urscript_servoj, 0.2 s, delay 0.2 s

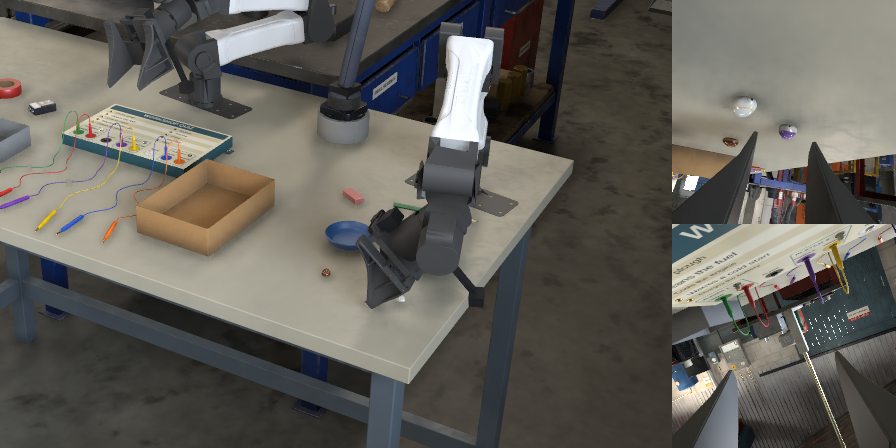R joints -23 -84 168 24 64 3, 270 -304 104, 96 8 -29, -2 98 20, 75. L joints -25 37 82 70 47 -102, 454 389 22, 19 -67 -72, 96 28 -1, 40. Camera 1626 1111 926, -72 -49 -50, -59 81 4
servoj([-0.4001, -1.4641, 2.9351, 0.4245, 1.1096, 0.0588]) # right
rq_move(0) # right
servoj([-0.4364, 0.6436, 1.4399, 1.2165, 0.8130, -1.7827]) # left
rq_move(119) # left

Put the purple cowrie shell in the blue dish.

servoj([-0.4193, 0.6377, 1.4844, 1.1293, 0.8110, -1.7296]) # left
rq_move(218) # left
